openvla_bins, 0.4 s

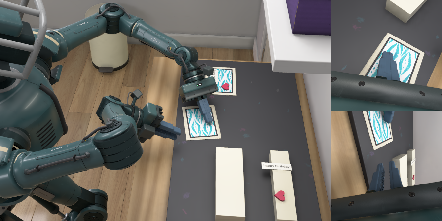R 25 66 1332, 84 33 43, 53 -65 -54, 12. L 132 25 1437, 32 94 -8, -91 29 -29, 0. Base. Camera 1898, -1 -72 -69

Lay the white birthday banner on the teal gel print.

128 128 128 128 128 128 28 122 106 151 128 118 117 0 128 128 128
